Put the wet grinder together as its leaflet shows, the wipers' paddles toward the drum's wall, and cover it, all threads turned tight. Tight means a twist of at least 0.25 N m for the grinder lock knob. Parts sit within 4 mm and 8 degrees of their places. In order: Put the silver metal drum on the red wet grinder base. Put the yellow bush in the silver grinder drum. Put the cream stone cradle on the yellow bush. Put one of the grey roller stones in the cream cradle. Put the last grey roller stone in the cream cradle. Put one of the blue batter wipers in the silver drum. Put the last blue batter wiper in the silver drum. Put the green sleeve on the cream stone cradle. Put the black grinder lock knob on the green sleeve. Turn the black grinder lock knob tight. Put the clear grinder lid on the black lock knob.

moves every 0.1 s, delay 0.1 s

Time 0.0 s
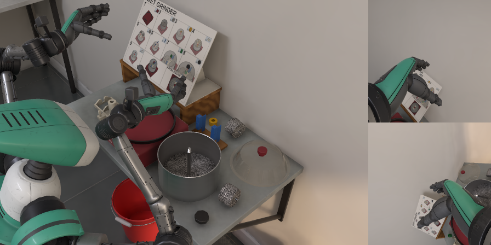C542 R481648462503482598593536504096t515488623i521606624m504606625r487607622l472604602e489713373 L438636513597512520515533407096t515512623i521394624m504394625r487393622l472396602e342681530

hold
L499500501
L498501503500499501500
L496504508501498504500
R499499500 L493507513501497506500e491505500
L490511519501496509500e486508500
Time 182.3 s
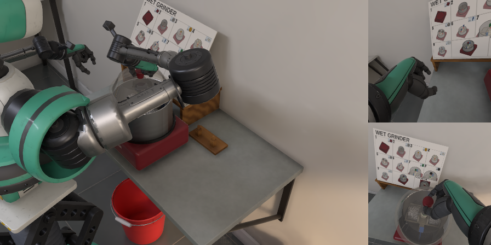C542 R459683517475590536584501555015t515528624i515570625m507545563r490542556l478541551e501620421 L402714572542591508472521406024t515480624i515426625m506457574r490459566l479461560e303678499

hold
R500501499
R500503498
R500505498500500499500
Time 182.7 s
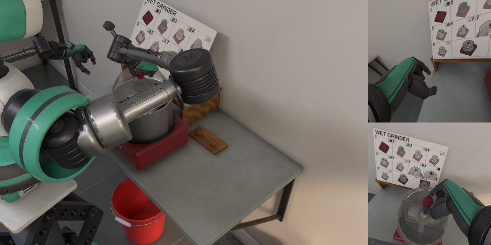C542 R459683517475590536584501555015t515528624i515570625m507545563r490542556l478541551e501620421 L402714572542591508472521406024t515480624i515426625m506457574r490459566l479461560e303678499

R500505499
R500505499
R500505498
R500505499
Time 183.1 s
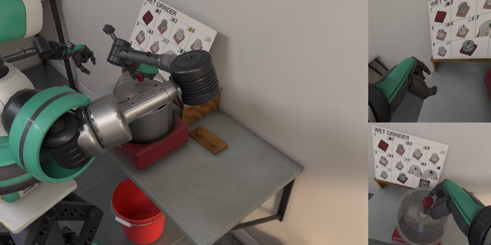C542 R459686517476590536584500555015t515528624i515570625m507545563r490542556l478541551e501621421 L402714572542591508472521406024t515480624i515426625m506457574r490459566l479461560e303678499

R500505499
R500505500
R500505500
R500505500
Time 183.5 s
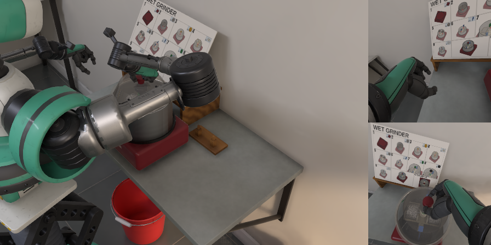C542 R459688517476590536584500555015t515528624i515570625m507545563r490542556l478541551e502623421 L402714572542591508472521406024t515480624i515426625m506457574r490459566l479461560e303678499

R500505500
R500505499
R500505499
R500499500
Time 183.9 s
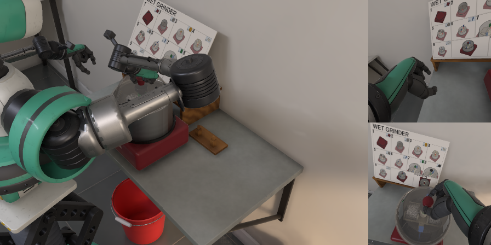C542 R459689517476590537584499555015t516528624i515570625m507545563r490542556l478541551e502624422 L402714572542591508472521406024t515480624i515426625m506457574r490459566l479461560e303678499

hold
hold
hold
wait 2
R499501499t502515496i502484495r500501500
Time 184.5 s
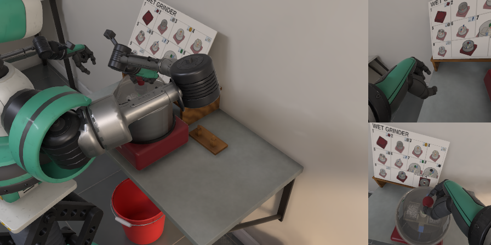C542 R459689517476590536584500555015t515527624i515569625m507545563r490542556l478541551e502623422 L402714572542591508472521406024t515480624i515426625m506457574r490459566l479461560e303678499

Rt501505499i501494499
Rt500499500i500501500r500499500
Rt500499500i500501500r500499500
R500501500t500498500i500501500
R500500500t500498500i500501500
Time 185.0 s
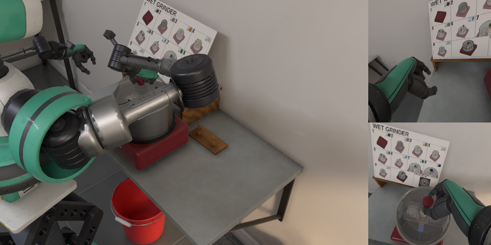C542 R459689516476590536584500555018t516526624i515572625m507545563r490542556l478541550e502624422 L402714572542591508472521406024t515480624i515426625m506457574r490459566l479461560e303678499

R500493500t500493500i500505500m500500502r500500501l500499501
R500485499i500506500m500499505r500498503l500499503
R504481496500498500500t500495500i500503500m500500506r500499506l501498506
R508482492500496500500i500499500m499500506r500499504
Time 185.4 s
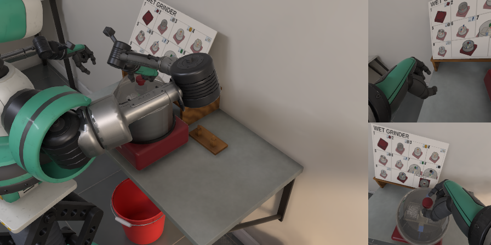C542 R459685516476590536583500556027t515519624i515577625m507544568r490540560l478540554e502622420 L402714572542591508472521406024t515480624i515426625m506457574r490459566l479461560e303678499

R518489483500491499500m499500505e511497468
R526498474500487498500m500499504r500500502l500500502e515500453
R530505469501483498500m500499503r500500502
R529509469502481499500r500500502l500500502
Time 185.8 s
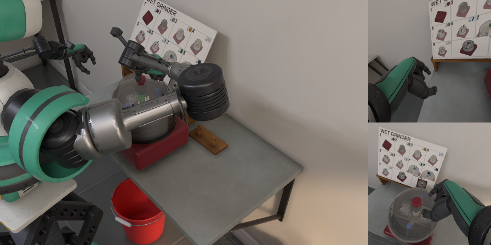C542 R468683507472591532573498569026t515518624i515576625m506543573r490540563l478539557e507622403 L402714572542591508472521406024t515480624i515426625m506457574r490459566l479461560e303678499

R529512471501480499500r500500502
R528513472501480499500r500500502l500500502
R527513473501480498500r500500502e498509456
R527513472502481498500
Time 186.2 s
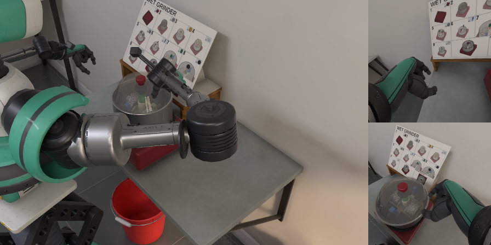C542 R479689495466591525551495586026t515518624i515576625m506543574r490540565l478539560e509628382 L402714572542591508472521406024t515480624i515426625m506457574r490459566l479461560e303678499

R528513472502481499500
R529511471502482499500
R527510474501484499500
R522508478501488499500
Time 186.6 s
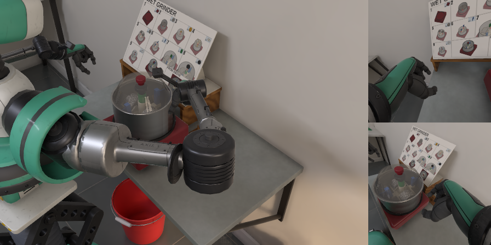C542 R489693484463591519531492595026t515518624i515576625m506543574r490540566l478539560e507632371 L402714572542591508472521406024t515480624i515426625m506457574r490459566l479461560e303678499

R515505485501492499500
R509503489500495499500
R504501495
R502501498500499500500
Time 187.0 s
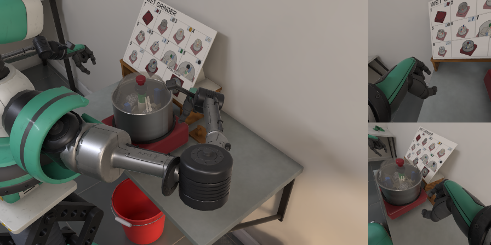C542 R495695478462591516521491597026t515518624i515576625m506543574r490540566l478539560e505635364 L402714572542591508472521406024t515480624i515426625m506457574r490459566l479461560e303678499

hold
hold
hold
hold
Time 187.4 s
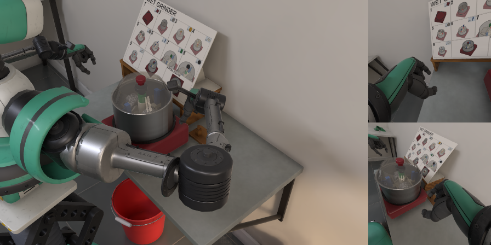C542 R496695478462591516521491597026t515518624i515576625m506543574r490540566l478539560e505636364 L402714572542591508472521406024t515480624i515426625m506457574r490459566l479461560e303678499

hold
hold
hold
hold
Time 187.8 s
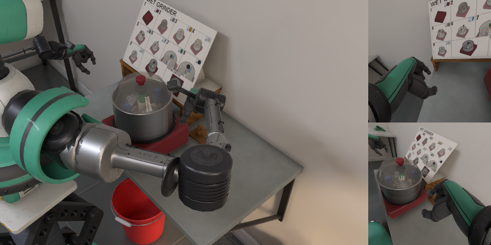C542 R496695478462591516521491597026t515518624i515576625m506543574r490540566l478539560e505636364 L402714572542591508472521406024t515480624i515426625m506457574r490459566l479461560e303678499

hold
hold
hold
hold
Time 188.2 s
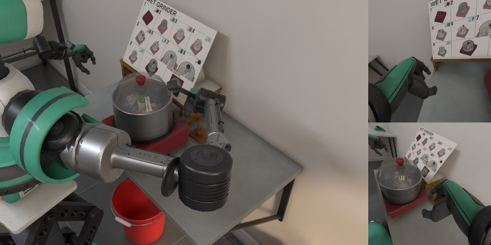C542 R496695478462591516521491597026t515518624i515576625m506543574r490540566l478539560e505636364 L402714572542591508472521406024t515480624i515426625m506457574r490459566l479461560e303678499

done
